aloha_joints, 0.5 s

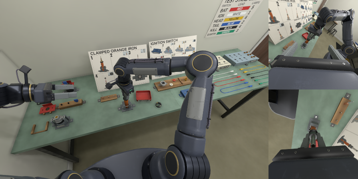R joints 10 48 52 94 -55 77 124, 465 -59 137, 0 0 -100, 90 43 0, 25. L joints 22 8 3 106 49 78 91, 418 180 309, 19 -91 -38, -83 -36 44, 110. Torso joints 487. Base. Camera 48 -16 696, 62 -14 -77, -22 -97 0
[0.392, 0.139, 0.045, 1.846, 0.858, 1.357, 1.595, 1.00, 0.178, 0.845, 0.907, 1.639, -0.958, 1.339, 2.170, 0.23, 0.487, 0.000, 0.000, 0.000]

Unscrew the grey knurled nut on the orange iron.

[0.392, 0.138, 0.045, 1.847, 0.858, 1.357, 1.596, 1.00, 0.259, 0.937, 1.072, 1.638, -1.069, 1.442, 1.110, 0.00, 0.487, 0.000, 0.000, 0.000]
